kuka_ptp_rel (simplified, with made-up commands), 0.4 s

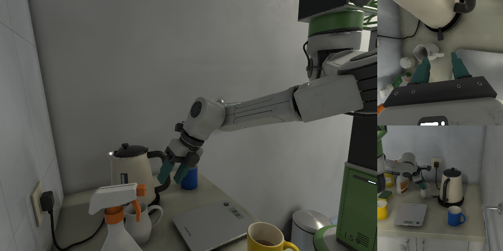R joints -47 86 111 121 130 54 -10, 863 -110 166, 41 -28 -87, -90 -25 -34, 51. Torso joints 574. Camera 1043 422 444, -41 -89 -21, -90 43 -4

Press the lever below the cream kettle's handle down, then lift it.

PTP_REL {A1 -1.53, A2 -0.18, A3 -1.79, A4 1.94, A5 -0.99, A6 2.25, A7 1.02}
GRIP(93.5)
